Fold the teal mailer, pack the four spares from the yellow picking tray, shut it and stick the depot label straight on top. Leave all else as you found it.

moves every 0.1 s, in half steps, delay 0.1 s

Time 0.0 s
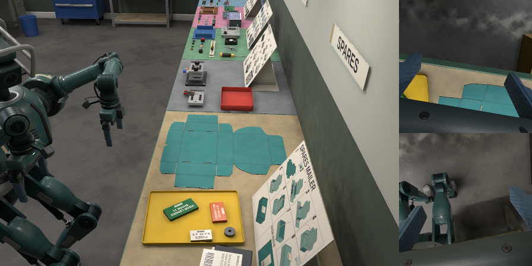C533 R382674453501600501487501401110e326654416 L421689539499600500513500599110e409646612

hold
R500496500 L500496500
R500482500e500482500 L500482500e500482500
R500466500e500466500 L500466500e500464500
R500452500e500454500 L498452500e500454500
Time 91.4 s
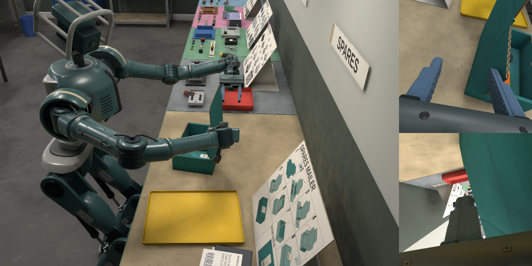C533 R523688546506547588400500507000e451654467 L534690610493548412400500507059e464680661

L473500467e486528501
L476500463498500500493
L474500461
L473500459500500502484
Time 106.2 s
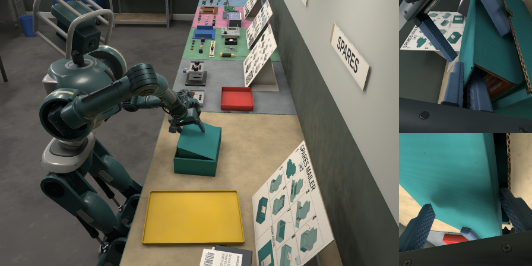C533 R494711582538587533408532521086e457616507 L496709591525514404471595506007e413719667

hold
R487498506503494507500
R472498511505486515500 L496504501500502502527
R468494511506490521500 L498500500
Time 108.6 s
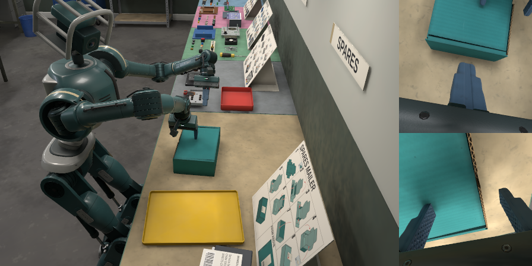C533 R485715580504591540401498515085e461631495 L506698615491582444401500516000e451684678

R508434491500502498460e483464483
R552436457501506474460e469450466
R594464417505512450460e458448450
R592466405525524452460e449478410
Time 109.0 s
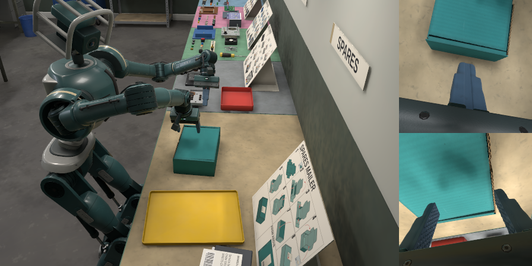C533 R496704571523588541403516520065e455621487 L506698616491582444401500516000e450684678

R561454417548532468466e444538370
R528454436567540490500e438582359
R509460451577546510500
R505464448581550525500
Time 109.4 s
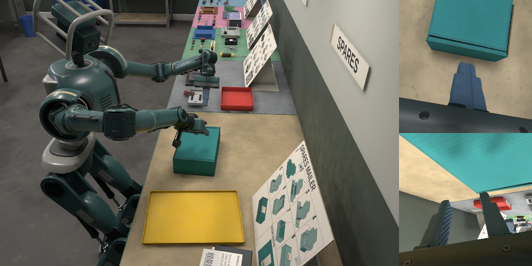C533 R504695557545565561414514549033e445629466 L506698615491582444401500516000e450684678

R508470430580552532500
R515480405575556536500
R519490382571558537500
R518500363565558536500
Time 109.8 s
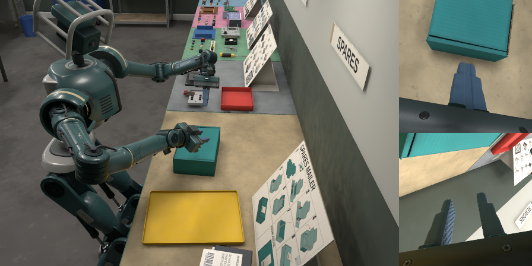C533 R506690536563536569449453572031e422655444 L506698615491582444401500516000e450684678

R515510348559558533500
R510516343550556529500
R502520342544552528500
R496518341540550525500
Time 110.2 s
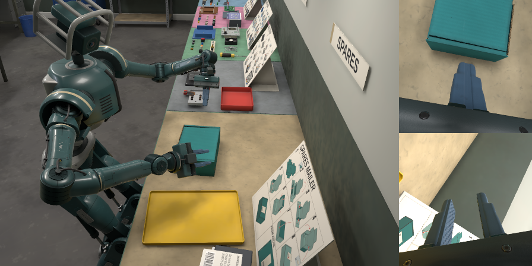C533 R508692507580529553487422561031e405661439 L506698615491582444401500516000e450684678

R490516342535548520500
R485514343531546518500
R483512345532544516500
R483508365526534513500e465462502 Le500500500
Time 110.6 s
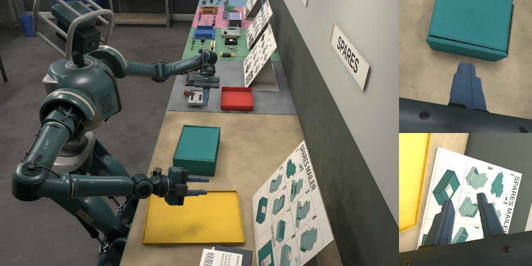C533 R505696468591530529520408534031e386654437 L506698615491582444401500516000e450684678

R486504382523526510500
R485506378524526512500 L502500500
R483514369528526511500
R483524367533524510500
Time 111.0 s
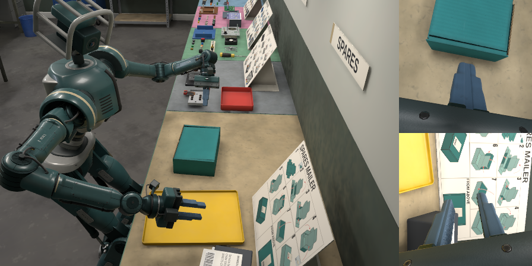C533 R502697443593533517531406513031e383646437 L506698615491582444401500516000e451684678

R477540378532518514500
R474548408526510515500e525498498
R482534450517504509500
R495514485
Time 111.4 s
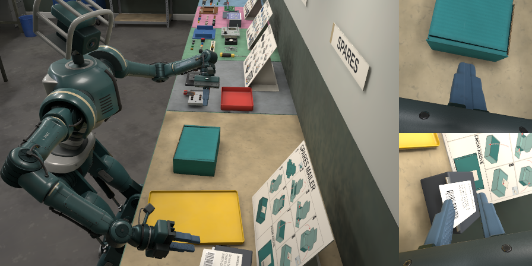C533 R497705423591538516540409492031e387645437 L506698615491582444401500516000e451684678

R500502498500502500500
hold
hold
R498514502496502487500
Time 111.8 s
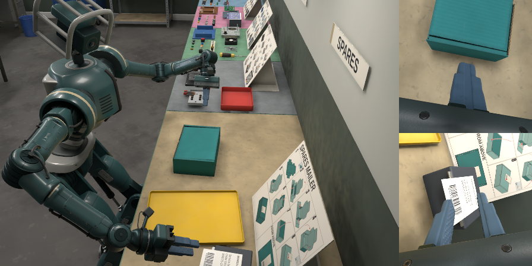C533 R497705422591538516540409492031e387645437 L506698615491582444401500516000e451684678

R497528504493504472500
R499540506493504462500
R502540500491506460500
R517530495491502462500
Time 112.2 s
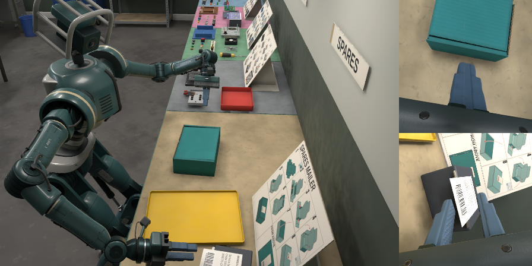C533 R497711423598518512519402495031e387653437 L506698615491582444401500516000e451684678

R532518491491494468500
R536510492495494481500
R529504495499498494469
R517500497
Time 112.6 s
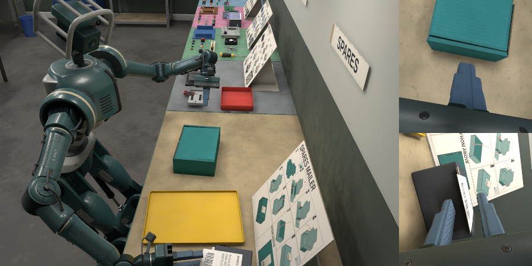C533 R503715421599500514500400500031e392671439 L506698615491582444401500516000e451684678

R506500499500500500500
hold
hold
hold
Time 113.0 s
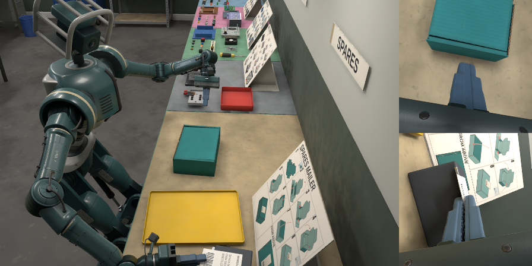C533 R504715421599500514500400500000e393673439 L506698615491582444401500516000e451684678

hold
hold
hold
hold
R498492500
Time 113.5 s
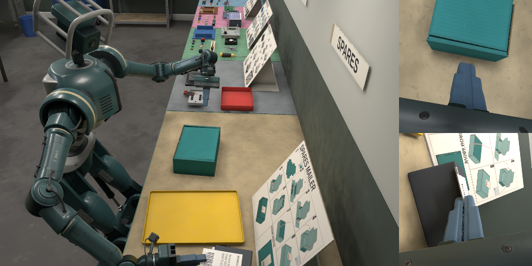C533 R504715421599500514500400500000e393673439 L506698615491582444401500516000e451684678

R498480500
R496466499
R495452503
R489432516
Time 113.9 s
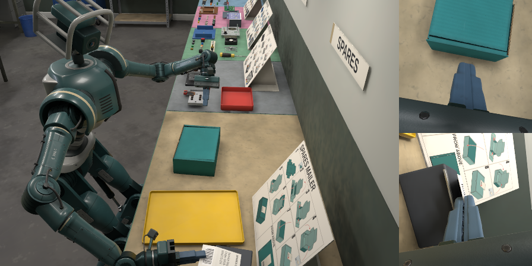C533 R504709421599500514500400500000e392669438 L506698615491582444401500516000e451684678

R483422540
R481440582500498502500
R485472621
R485492640502498502500
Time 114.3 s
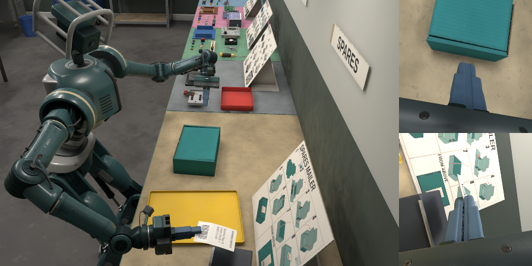C533 R500696438599501514501400500000e386650437 L506698615491582444401500516000e451684678

R487500640
R489502640500496500500
R491504645500496502500
R489504642
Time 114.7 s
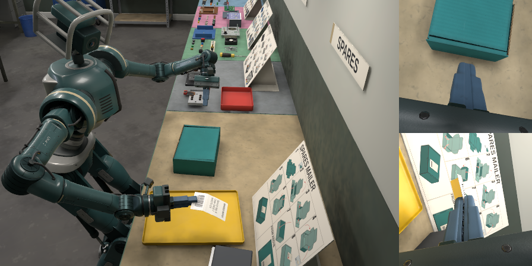C533 R498696468599502516502400499000e386652437 L506698615491582444401500516000e451684678

R489504642500496502500
R489504640
R491506641
R490508638500498502500e549616531
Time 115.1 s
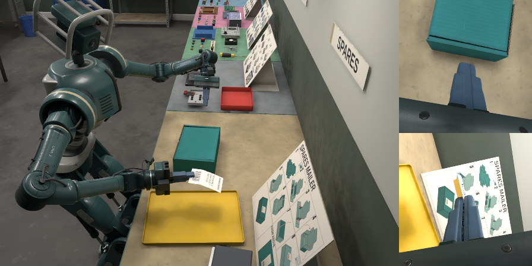C533 R495697496599503517503400499000e390665438 L506698615491582444401500516000e451684678

R489508640e561620547
R489508640498496502500e563622566
R489510640e567618583
R489510640e568610599
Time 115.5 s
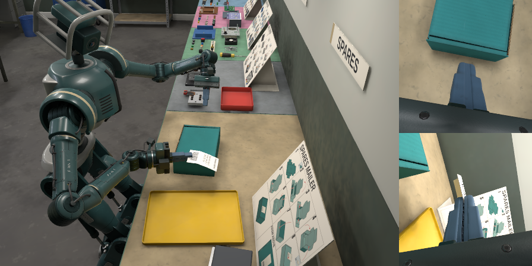C533 R493699526598505518505400499000e402691448 L506698615491582444401500516000e451684678

R489508640500498500500
R489510640502498502500
R490510636502498502500
R492508614500496502500e536546608
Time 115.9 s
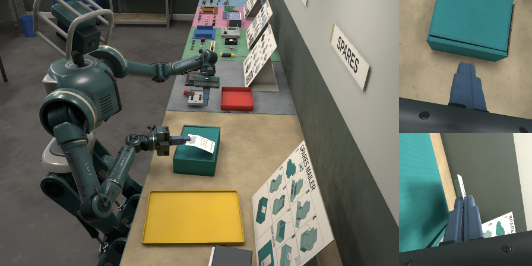C533 R491702560598506519506400499000e417717480 L506698615491582444401500516000e451684678

R493506586e527526578
R496502546e513510541
hold
hold
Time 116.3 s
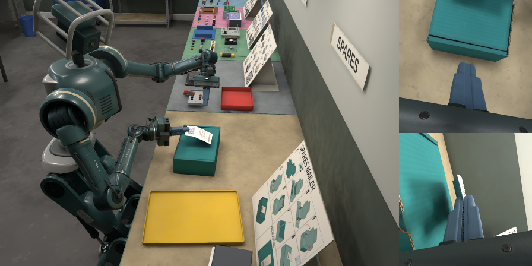C533 R490703572598506520507400499000e420721491 L506698615491582444401500516000e451684678

hold
R500516500501500504500 L494506464506500499500
R500530500503500509500 L490510429513500498500
R498534498503500509500 L487512404514498499500
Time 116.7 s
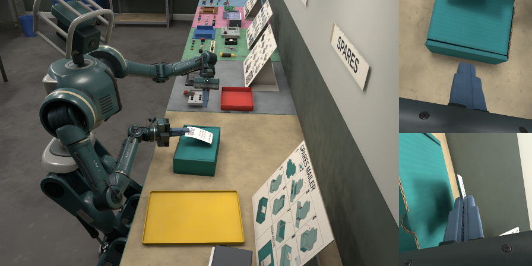C533 R490705572598508520509400499000e420721490 L505699610491584446401500516000e451684676

R498532500501500508500 L484514396517498497500
R498526502500500510500 L485514392519500497500
R500518500503500509500 L485516392519500497500e543504418
R500510500501500506500 L484524396517498497500e537506415
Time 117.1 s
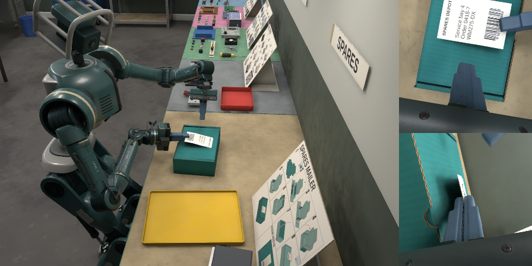C533 R489712572597515520516401497000e418722490 L502702585493591460401499515000e463685659

R500504500 L486534406515498497500e528506424
R500498500500500500500 L492548442e510512455
R500498500500500500510 L498554479502500498500e492522486
R500498500500500500508 L500552500
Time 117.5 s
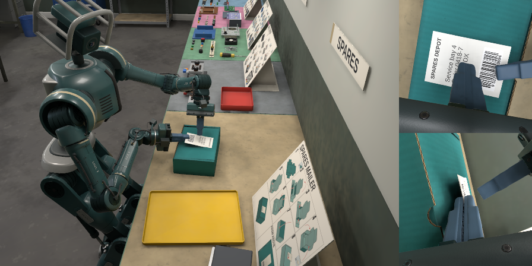C533 R489712572596517520517402498005e418722490 L500712572495594467401500515000e465688649

R498498500 L500540500500500500500
R489498502 L500526500
R475496504 L502518500
R456492508
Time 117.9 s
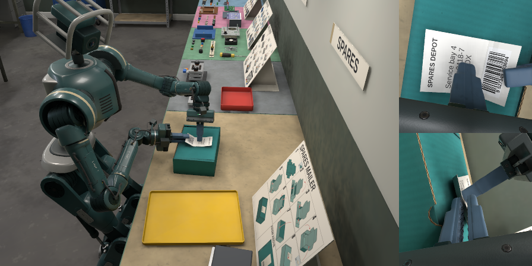C533 R489712572597517520517402498007e418722490 L500716571495594466401500515000e464690649

R448496507500496498513 L502514502
R441494502501484494500e478496464 L500498502
R434494496502470490500e478480429 L506484501
R438492495502468488500e477472423 L531478495
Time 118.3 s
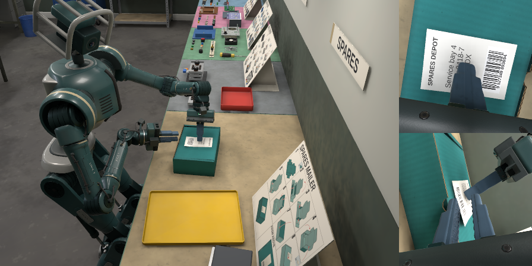C533 R476711573595514528515401498019e413723488 L500716572495594467401500515000e464690649

R448492497504474491500e480472440 L554486491
R470496499501484494500 L542510493
L516526499
L502524500
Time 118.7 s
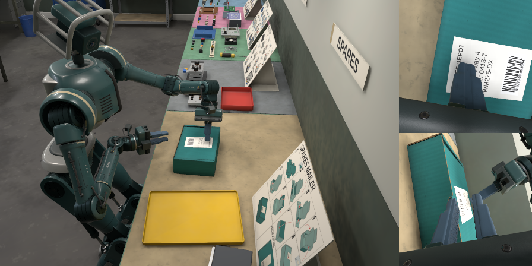C533 R467709572590508544509400499019e409717475 L508715570495594467401500515000e467686645

L500514502
L500500502
L493484503
L469476505
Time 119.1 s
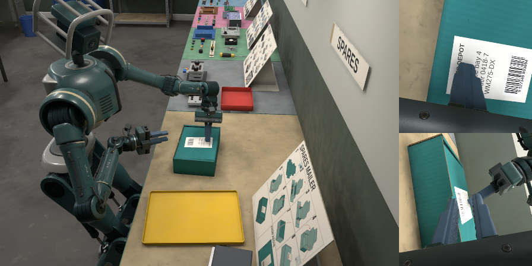C533 R467709572590508544509400499019e409717475 L508716570495594467401500515000e467687645

L437480509
L410496514
L404506515
L437520509
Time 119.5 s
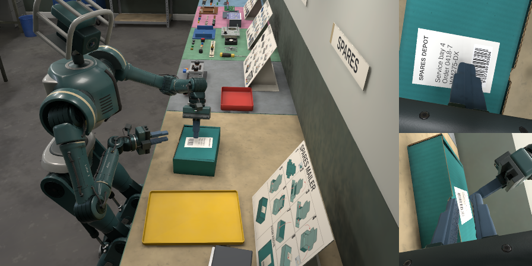C533 R467709572590507544509400499019e409717475 L493713573495594466401500514000e464689651

L477530504
L498526502
L500514500
L500512500
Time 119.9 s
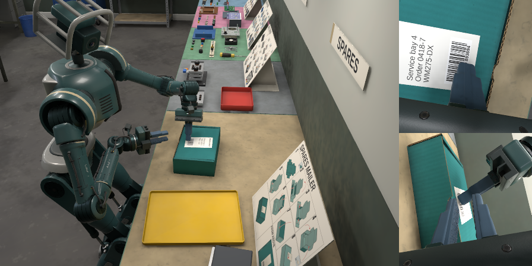C533 R467709572590507543509400499019e409717475 L488716573495594466401500515000e461692655

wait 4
R504500499
hold
hold
hold
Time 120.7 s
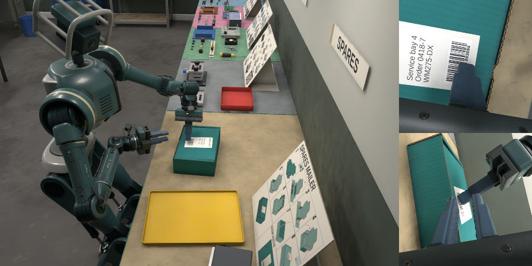C533 R467709572590507543509400499019e409717475 L488716573495594466401500515000e460692655

L500492500e501502492
L501468506
L507438542494502501500
L512424583486504500540
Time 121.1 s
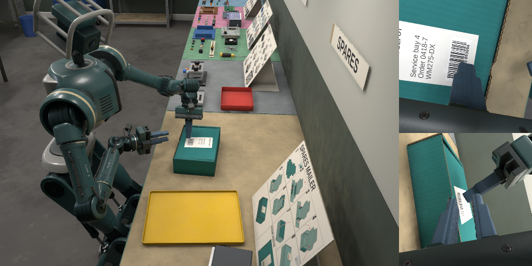C533 R467709572590508543509400499019e409717475 L488712575495594466401500515000e461692654

L514438614482508499540
L512460624480512497540
L512472628478514496538
L510476628478516496500e428486583
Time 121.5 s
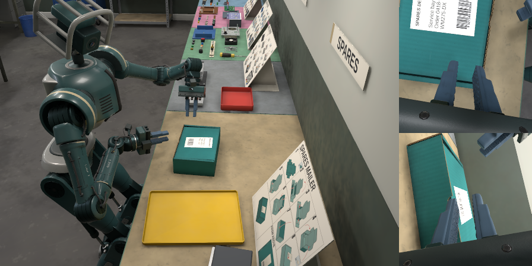C533 R467709572590508544509400499019e409717475 L491700599494588454402504521025e453687673

L509480607482512497500e443488559
L506486578488510498500
R500500500 L505492541494506499500
hold
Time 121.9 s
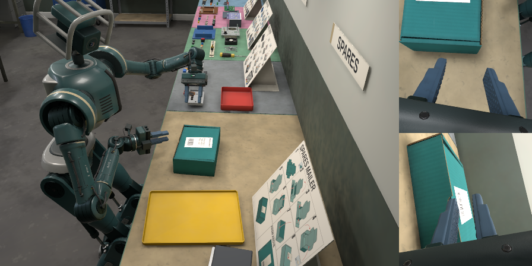C533 R467709572590507543509400499019e409717475 L492696621491582443405510529050e440683687

L500502500500500500500
hold
hold
hold
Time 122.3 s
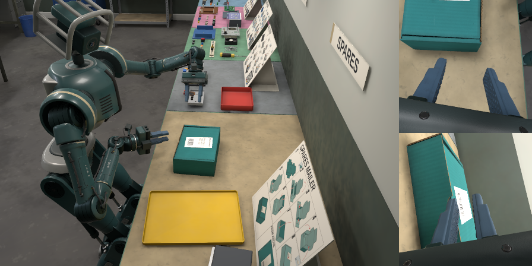C533 R467709572590508543509400499019e409717475 L492696621491582443405510529050e440683687

hold
hold
hold
hold
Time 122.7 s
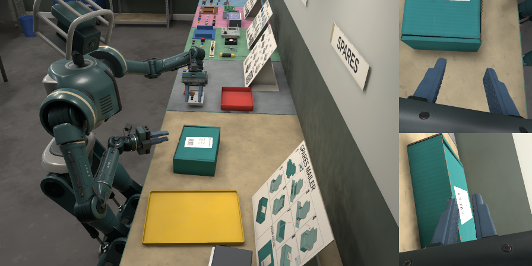C533 R467709572590508543509400499019e409717475 L492696621491582443405510528050e440683687

hold
hold
hold
hold
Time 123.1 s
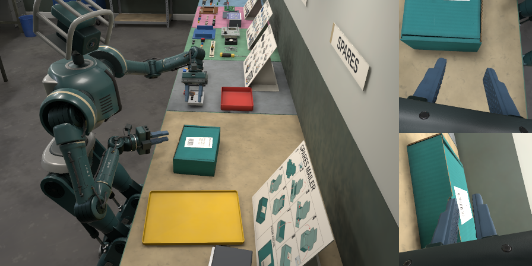C533 R467709572590508543509400499019e409717475 L492696621491582443405510528050e440683687

done
